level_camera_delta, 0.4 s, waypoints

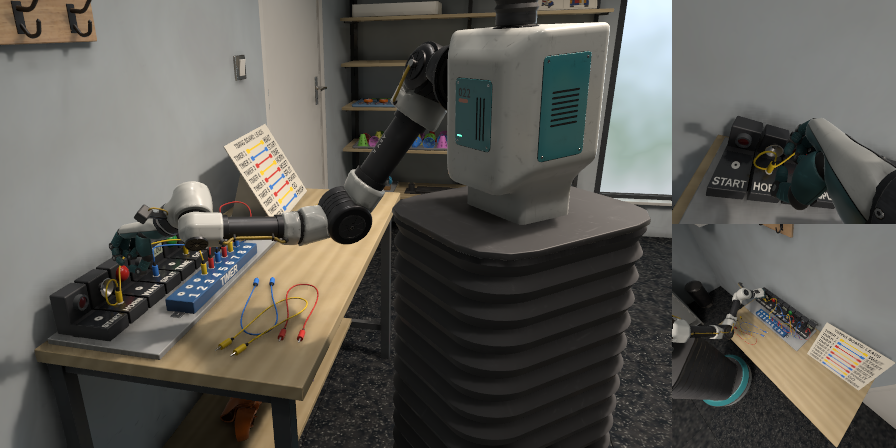R -455 461 1026, -36 93 -10, -82 -27 50, 9, tips 17 29 105, 18 62 106, 6 44 73, -10 40 66, -21 39 59. Base. Camera 1307, -1 34 94, 100 3 0

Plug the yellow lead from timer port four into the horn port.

R496500501528478505503t500499501i499504501m500500501r500500501l500499501 B500500500
